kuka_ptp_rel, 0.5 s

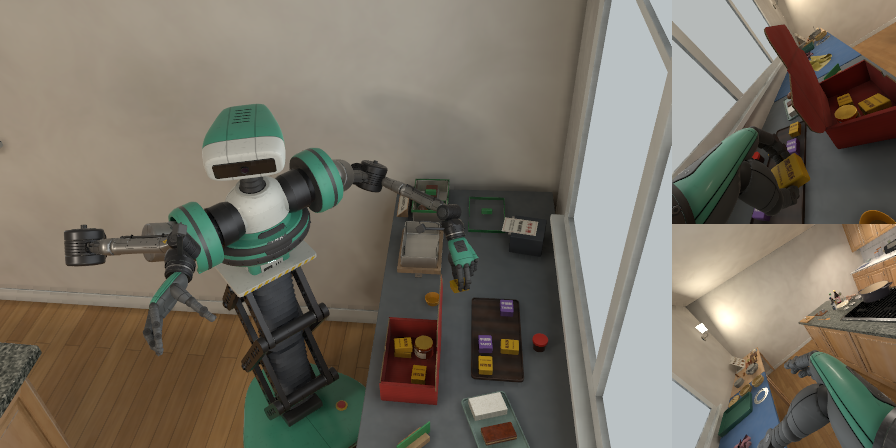R joints 5 115 27 118 54 -77 151, 494 -401 627, 95 3 -31, 5 -100 4, 96, tips 15 -12 123, 21 106 124, 4 106 125, -13 107 122, -28 104 102. L joints -34 51 36 108 87 -51 -35, 391 449 134, 21 -12 -97, -91 33 -23, 35, tips 15 -21 125, 23 -72 125, 7 -72 125, -10 -42 56, -22 -42 51. Torso joints 371. Base. Camera 1446 -564 1607, -67 38 -64, 56 82 -10

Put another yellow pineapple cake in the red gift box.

R: PTP_REL {A1 -0.32, A2 0.17, A3 -0.01, A4 -0.04, A5 -0.09, A6 0.13, A7 0.25}
L: PTP_REL {A1 -10.57, A2 -10.43, A3 4.38, A4 17.61, A5 -1.57, A6 -2.98, A7 -5.62}
L: GRIP(20.4)
SET_torso({t1 1.0})
